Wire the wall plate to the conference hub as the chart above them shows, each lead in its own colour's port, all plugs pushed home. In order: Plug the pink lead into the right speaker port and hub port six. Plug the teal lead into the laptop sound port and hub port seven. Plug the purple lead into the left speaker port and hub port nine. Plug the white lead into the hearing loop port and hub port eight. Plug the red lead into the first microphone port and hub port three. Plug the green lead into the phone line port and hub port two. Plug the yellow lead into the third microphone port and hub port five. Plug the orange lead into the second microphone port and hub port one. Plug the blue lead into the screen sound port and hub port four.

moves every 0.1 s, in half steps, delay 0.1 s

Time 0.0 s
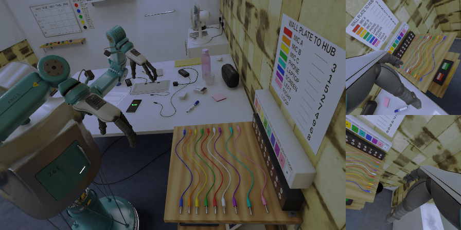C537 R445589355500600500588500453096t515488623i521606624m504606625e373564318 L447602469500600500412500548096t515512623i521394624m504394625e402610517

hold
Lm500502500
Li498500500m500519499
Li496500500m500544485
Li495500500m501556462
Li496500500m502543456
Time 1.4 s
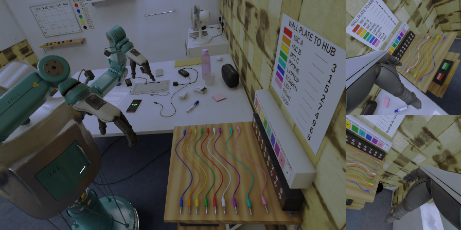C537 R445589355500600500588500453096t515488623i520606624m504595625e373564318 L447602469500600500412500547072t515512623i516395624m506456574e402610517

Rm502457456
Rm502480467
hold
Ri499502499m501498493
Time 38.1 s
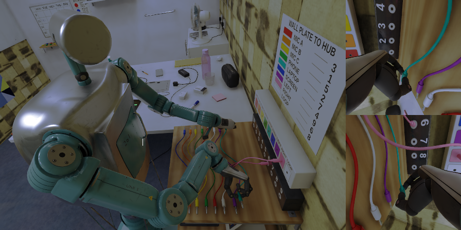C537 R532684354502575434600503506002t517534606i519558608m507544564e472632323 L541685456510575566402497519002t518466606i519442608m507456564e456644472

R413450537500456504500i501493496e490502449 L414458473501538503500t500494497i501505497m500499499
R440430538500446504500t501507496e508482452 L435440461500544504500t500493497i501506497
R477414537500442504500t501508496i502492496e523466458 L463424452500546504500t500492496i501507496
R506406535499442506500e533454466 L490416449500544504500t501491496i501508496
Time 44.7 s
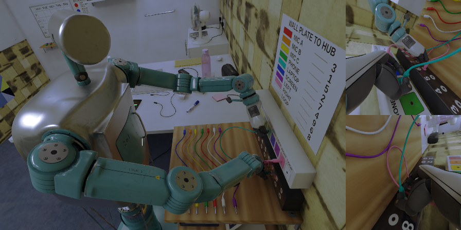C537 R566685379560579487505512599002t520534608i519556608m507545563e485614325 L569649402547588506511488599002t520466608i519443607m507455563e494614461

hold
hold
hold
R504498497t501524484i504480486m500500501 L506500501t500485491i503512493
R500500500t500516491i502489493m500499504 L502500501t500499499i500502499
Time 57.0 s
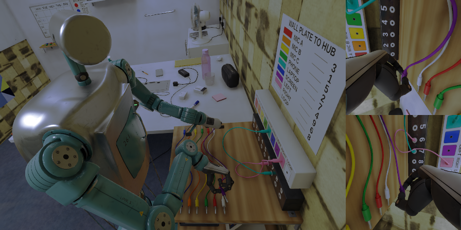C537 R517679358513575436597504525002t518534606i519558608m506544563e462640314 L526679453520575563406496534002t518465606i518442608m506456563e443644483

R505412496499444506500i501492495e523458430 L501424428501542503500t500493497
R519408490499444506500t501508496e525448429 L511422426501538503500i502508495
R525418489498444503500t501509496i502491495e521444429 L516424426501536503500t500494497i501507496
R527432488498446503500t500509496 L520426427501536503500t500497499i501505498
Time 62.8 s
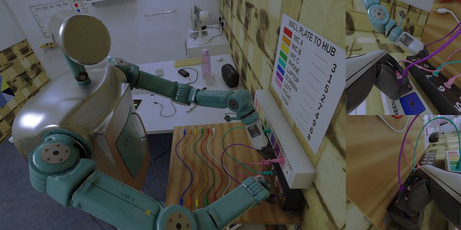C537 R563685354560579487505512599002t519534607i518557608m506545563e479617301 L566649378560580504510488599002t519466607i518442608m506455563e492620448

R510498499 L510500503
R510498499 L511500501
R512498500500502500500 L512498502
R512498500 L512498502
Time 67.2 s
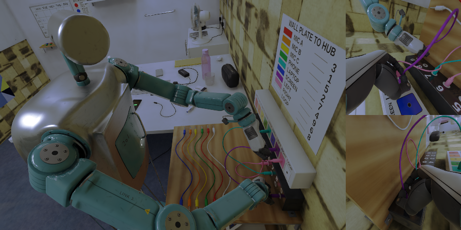C537 R564687353563577486507512599000t519538604i520552606m507545563e479617301 L565651378564577503510488599000t519461603i520447605m507455563e490623449

R518496501 L520498497
R519496499 L520496497
R520496497 L522496498
R519496499 L519496499
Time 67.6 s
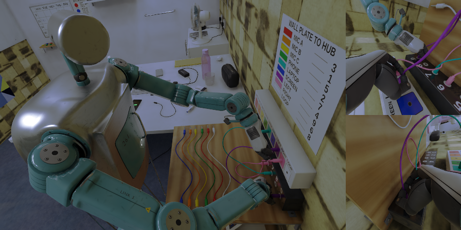C537 R564687353563577486507512599000t519538604i520552605m507545563e479618303 L566651378564577503510488599000t519461603i520447605m507455563e491622448

R512494500 L512496500
R504494500 L504494500
R504494500
hold
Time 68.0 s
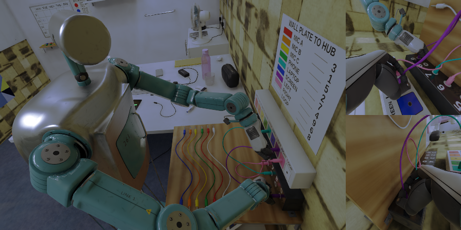C537 R564687353563576486507512599000t519538604i520552606m507545563e479617301 L566651378564577503509488599000t518461604i520446606m507455563e491622449

hold
hold
R504494500t501513493i502488493m500500501 L504496500t501487493i502512493m500500501
R502494501t500505497i500497497m500499505 L502496501t500495498i500504498m500501505
R502496501t499496501i499507501m500499509 Lt500504502i499494501m500501509
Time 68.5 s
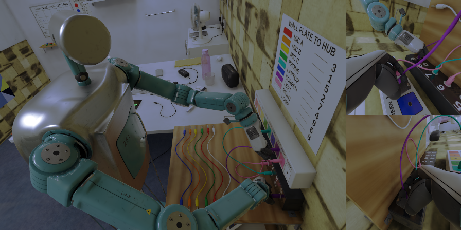C537 R564687353563577486507512599000t519538604i520553606m507545563e479617301 L566651378564577504509488599000t518461604i520446606m507455563e491622449

R500494500t499493502i498510501m499500507 L500494500t499508503i498491501m500499508
R489480503t499492503i498510502m499500505 L491484500t500509503i499491501m499500507
R475466504i499506501m500499503 L477474501t499507501i499494501
R452446503t500498500i500502500m500499503 L450464507t500502500i500498501
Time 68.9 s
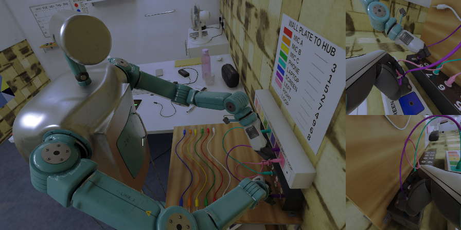C537 R563685354563576486507512599005t518532606i518561607m506544571e479616299 L565649378564577503509488599005t518467607i518438607m507455572e491622450

R435428503m500500502 L429460516m500500501
R424414501t500501499i500499500 L417466538498494499500i500501500
R416408499500500500500 L416478561498488499500
R411406496503504499500 L428492584496480500500
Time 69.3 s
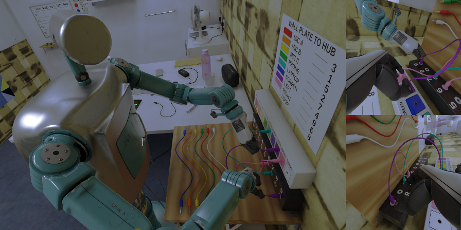C537 R552673354563576486507512599008t518530606i518564608m506543574e473613286 L554642380565576504509488599008t518470607i518436608m506456574e487625458

R412408490508508498500 L445502600495472502500
R416424478521518496500 L460510608495468502500
R423444469530530491500 L469514613494466499500
R441476467534540489500 L475518614494464499500
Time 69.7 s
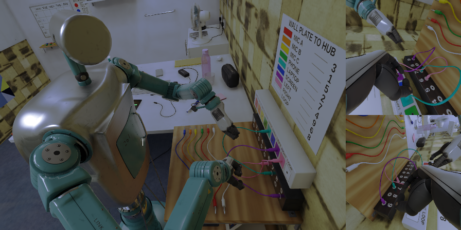C537 R532651352564576488514504599007t518531606i518563608m506543574e463610272 L539641402563576513489492599008t518470607i518437608m506456574e476630476

R459502470530546487500 L478520614496462500500
R474522476517552489500 L480526610497458498500e423504556
R485534482507556492500e473572540 L482532607499452497500
R490540490498560499500 L484540599501448498500
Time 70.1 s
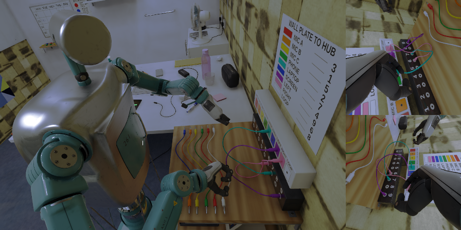C537 R522650345566573481544483588007t518531606i518563608m506543574e448620269 L534645427559576527462497593008t518470607i518437608m506456574e460631491

R494544494493560505500 L487546589503446499500
R499548497489558512500 L490552572505446503500
R500550500489556517500 L494554556507446504500
R502552501488556518500 L497560542508446507500
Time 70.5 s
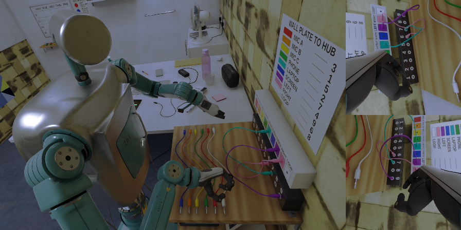C537 R520659343550573453577487562007t518531606i518563608m506543574e449635284 L530655447544576548430496571008t518470607i518437608m506456574e448634494

R502552501489556519500 L499562534508446507500
R503552502493554521500e528520589 L500566530507448508500
R504554500495552522500e528510582 L500568525504450509500
R505556498497550521500 L501568523504454509500
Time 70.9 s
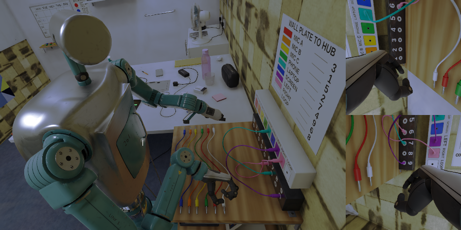C537 R519670342515574435597503526007t518531606i518563608m506543574e454642304 L529668456518575564408489538008t518470607i518437608m506456574e447642483

R504556497499544518500 L501566519505460507500
R501550498500530512500 L499556513503474504500
R501542498501516507500 L501540507501488503500
R500526500 L501522503
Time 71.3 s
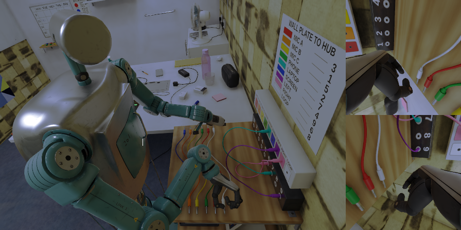C537 R519680341486573433599515496007t518531606i518563608m506543574e458643317 L528681460496573568402483512008t518470607i518437608m506456574e449647473

hold
hold
hold
R497512498t500498500i500502500 L495512502500498500500
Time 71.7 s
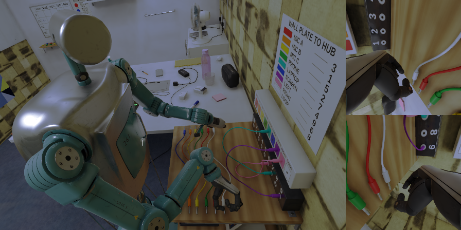C537 R519684341482573434598517492007t518531606i518563608m506543574e458644319 L528685460493573568402483509008t518470607i518437608m506456574e449647472

R494526499 L489526503500496500500
R496530503502500501500 L490530501
R500524509 L497528501
R502518517 L500520500
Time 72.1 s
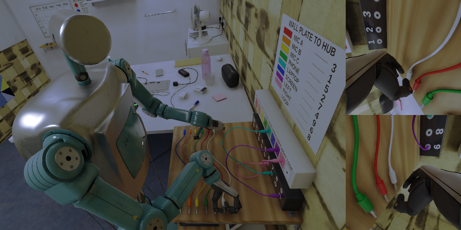C537 R518689342482573435598518492010t518529606i518565608m506543574e456645319 L527689461492573568402483507008t518470607i518437608m506456574e448648472

R503512527 L503514499499500497500
R504504534 L512508500500500491500
R503500536 L521506500500500484500
R501500535 L524504497499500481500
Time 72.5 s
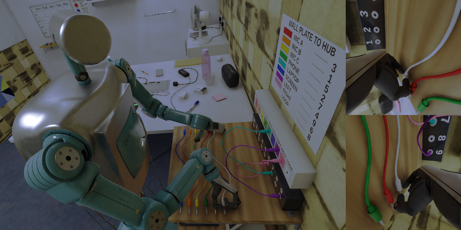C537 R519691347482573435598517492010t518529606i518565608m506543574e457644324 L529692461495573568401487507008t518470607i518437608m506456574e447648471

R502502529499500497500t500502500i500498500 L522504498499500481500
R511504517499500490500i500497499 L512506500498500487500t501499500
R518504508500500484500i500498500 L503508499t501500500i500503500
R521504503499500481500t500502499i500497499 Li500505500
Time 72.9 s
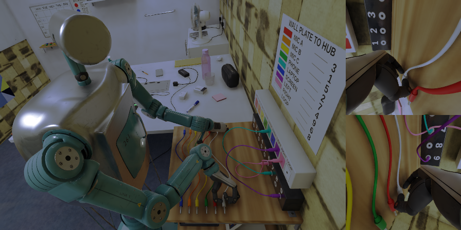C537 R520692352484574434599514492008t518530606i518564608m506543574e458644330 L533693460503574567400497507008t516469607i518437608m506456574e447648470

R518504501498500483500t501505498i501495498m500500497 Li501505500
R512504500500500488500t500501500i500501500m500500501 Li501505500
R504506500t500499501i500502501m500500501 Li501505500
Rt500497502 Li500505500
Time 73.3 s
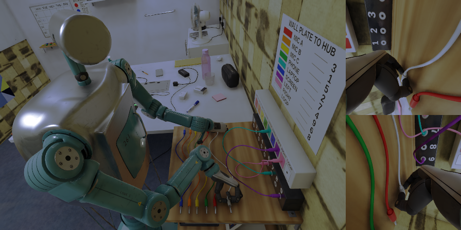C537 R524693353493575434600502492004t518533605i518561607m506543573e458644330 L533693460503574567400498507006t518470607i519441608m506456574e447648470

Rt500498501 Li500505500
Rt500502500i500498500 Li500503500
Rt500505500i500496500 Lt500496498i500502498m500500499
Lt500493497i501505497m500500497
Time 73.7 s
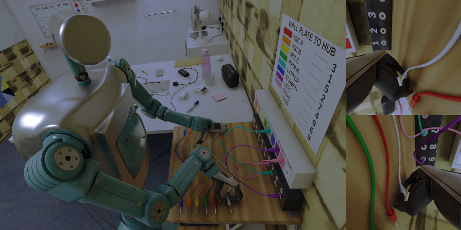C537 R524693353493575434600502492006t518532606i518562607m506543574e458644330 L533693460503574567400498507004t518470607i519444608m506456574e447648470

Ri500496500 Lt501491496i502507495
Rt500498500i500499500 Lm500500497
Rt501501498i501497498m500500499 Lm500500497
Rt501504497i501494497m500500497 Lm500500497
